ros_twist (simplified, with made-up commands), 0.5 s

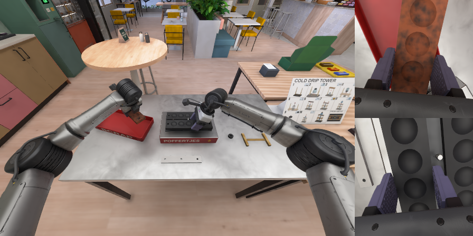R 613 -90 117, 0 40 -92, 100 1 0, 53. L 673 240 151, 30 31 -90, 72 -69 0, 53. Base. Head 0 49. Camera 238 0 585, 66 0 -75, 0 -100 0

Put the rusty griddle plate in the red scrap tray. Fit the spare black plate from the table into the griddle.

right_twist: {linear: {x: 0.000, y: 0.000, z: 0.000}, angular: {x: 0.00, y: 0.00, z: 0.00}}
right_gripper: {position: 0.043}
left_twist: {linear: {x: 0.011, y: 0.063, z: -0.022}, angular: {x: 0.00, y: 0.00, z: 0.55}}
left_gripper: {position: 0.043}
cmd_vel: {linear: {x: 0.000, y: 0.000}, angular: {z: 0.000}}
head: {pan: 0.00, tilt: 0.00}
